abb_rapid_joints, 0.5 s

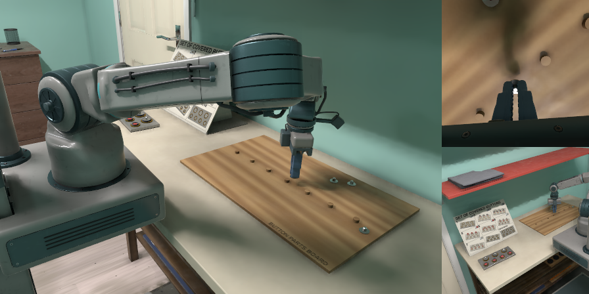R joints 66 75 75 108 -80 72 75, 529 -144 45, 0 0 -100, -59 -81 0, 6. Torso joints 511. Base. Camera -82 -683 484, 52 74 -43, 83 -56 2
MoveAbsJ [66.0,74.9,75.5,108.2,-79.8,71.9,74.9], vmax, fine, tool0;
g_MoveTo 6.2;
Set_torso [510.9];
Set_base [0.0,0.0,0.0];

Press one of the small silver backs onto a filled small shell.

MoveAbsJ [55.8,73.0,78.0,114.7,-79.4,72.5,80.5], vmax, fine, tool0;
g_MoveTo 0.0;
Set_base [0.1,0.0,0.0];
